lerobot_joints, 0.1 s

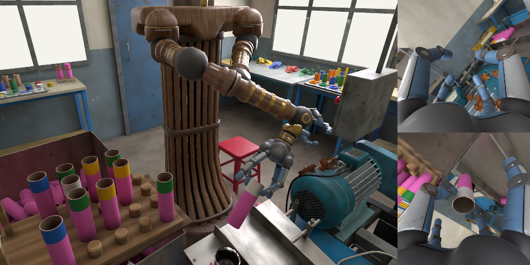R joints 12 96 -118 80 77 -100 59, 765 -166 1023, 12 -67 -73, 99 17 1, 46, tips 0 -34 178, 115 0 177, 0 32 178, -116 0 177. L joints -43 83 137 134 28 -116 -29, 644 246 1085, 97 -26 0, -26 -97 0, 79, tips 0 50 179, 49 0 179, 0 -49 179, -49 0 179. Torso joints 400. Base. Camera 1321 -666 1598, -80 40 -45, 44 90 1
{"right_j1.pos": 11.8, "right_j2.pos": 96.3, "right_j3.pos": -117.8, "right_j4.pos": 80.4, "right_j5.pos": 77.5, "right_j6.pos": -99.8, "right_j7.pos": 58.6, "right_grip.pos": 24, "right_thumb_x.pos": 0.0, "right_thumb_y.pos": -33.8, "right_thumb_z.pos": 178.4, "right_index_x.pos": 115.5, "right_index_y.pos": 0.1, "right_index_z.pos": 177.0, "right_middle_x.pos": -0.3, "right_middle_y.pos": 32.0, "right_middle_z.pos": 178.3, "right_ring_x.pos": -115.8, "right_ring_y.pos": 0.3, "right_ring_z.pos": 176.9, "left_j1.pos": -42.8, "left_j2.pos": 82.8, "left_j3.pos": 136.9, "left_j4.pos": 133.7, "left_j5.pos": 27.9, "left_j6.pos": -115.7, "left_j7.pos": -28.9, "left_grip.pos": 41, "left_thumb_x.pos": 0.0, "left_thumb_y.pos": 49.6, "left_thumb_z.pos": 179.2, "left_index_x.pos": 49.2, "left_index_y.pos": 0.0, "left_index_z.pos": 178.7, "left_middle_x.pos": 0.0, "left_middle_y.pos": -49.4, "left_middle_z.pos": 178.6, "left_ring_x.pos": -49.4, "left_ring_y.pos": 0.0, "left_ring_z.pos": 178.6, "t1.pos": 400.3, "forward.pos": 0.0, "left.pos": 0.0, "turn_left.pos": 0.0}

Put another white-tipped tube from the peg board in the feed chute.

{"right_j1.pos": 10.0, "right_j2.pos": 93.5, "right_j3.pos": -119.3, "right_j4.pos": 78.8, "right_j5.pos": 75.5, "right_j6.pos": -100.3, "right_j7.pos": 60.0, "right_grip.pos": 16, "right_thumb_x.pos": 0.0, "right_thumb_y.pos": -25.6, "right_thumb_z.pos": 175.6, "right_index_x.pos": 115.1, "right_index_y.pos": 0.1, "right_index_z.pos": 177.2, "right_middle_x.pos": -0.4, "right_middle_y.pos": 21.5, "right_middle_z.pos": 173.8, "right_ring_x.pos": -116.2, "right_ring_y.pos": 0.3, "right_ring_z.pos": 176.2, "left_j1.pos": -42.8, "left_j2.pos": 82.8, "left_j3.pos": 136.9, "left_j4.pos": 133.7, "left_j5.pos": 27.8, "left_j6.pos": -115.7, "left_j7.pos": -28.9, "left_grip.pos": 40, "left_thumb_x.pos": 0.0, "left_thumb_y.pos": 49.6, "left_thumb_z.pos": 179.2, "left_index_x.pos": 49.6, "left_index_y.pos": 0.0, "left_index_z.pos": 178.8, "left_middle_x.pos": 0.0, "left_middle_y.pos": -49.3, "left_middle_z.pos": 178.7, "left_ring_x.pos": -49.3, "left_ring_y.pos": 0.0, "left_ring_z.pos": 178.7, "t1.pos": 400.3, "forward.pos": 0.0, "left.pos": 0.0, "turn_left.pos": 0.0}
